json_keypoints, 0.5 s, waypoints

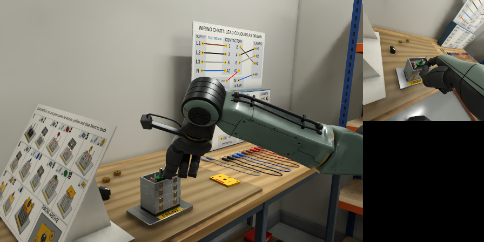R 344 282 111, 7 14 -99, 92 -40 1, 0, tips 42 93 113, 36 131 146, 7 48 78, -14 45 71. Base. Camera -262 517 399, 91 -37 -19, -38 -93 2
{"arm": {"points": [336.4, 264.8, 229.9, 335.3, 285.8, 111.3, 353.6, 277.8, 111.4], "thumb": [41.7, 93.3, 113.3], "index": [36.3, 131.2, 145.7], "middle": [6.6, 48.5, 77.6], "ring": [-13.7, 45.2, 70.6]}, "base": [0.0, 0.0, 0.000]}

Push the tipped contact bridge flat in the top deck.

{"arm": {"points": [337.6, 265.0, 227.7, 335.9, 286.0, 109.1, 354.3, 278.0, 109.1], "thumb": [41.7, 93.3, 113.2], "index": [37.5, 135.5, 143.5], "middle": [6.6, 48.5, 77.5], "ring": [-13.7, 45.2, 71.4]}, "base": [-0.2, 0.0, 0.000]}
